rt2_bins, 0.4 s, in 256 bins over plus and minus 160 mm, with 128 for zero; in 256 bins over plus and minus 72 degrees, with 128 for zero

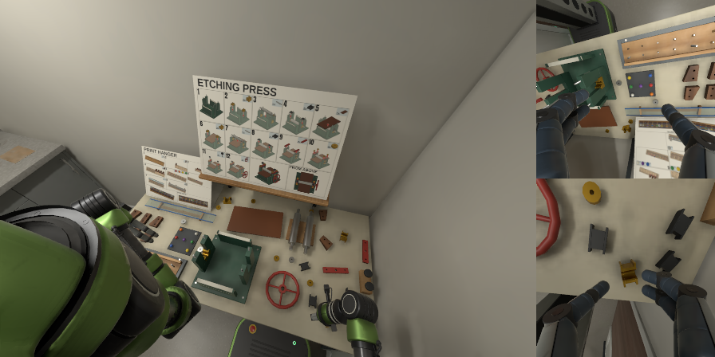R 238 -174 943, 6 -15 -99, 32 -93 17, 44, tips 0 -31 145, 12 30 147, -12 29 147. L 294 546 1156, 8 -24 -97, 28 94 -21, 99, tips 0 59 145, 12 -57 147, -12 -57 147. Base. Camera 104 21 1835, 62 17 -77, 26 -97 0

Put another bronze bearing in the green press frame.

0 128 124 123 128 128 128 166 128 128 128 128 128 128 128 128 128 128 128 128 128 128 128 54 128 128 128 128 128 128 128 128 128 128 128 128
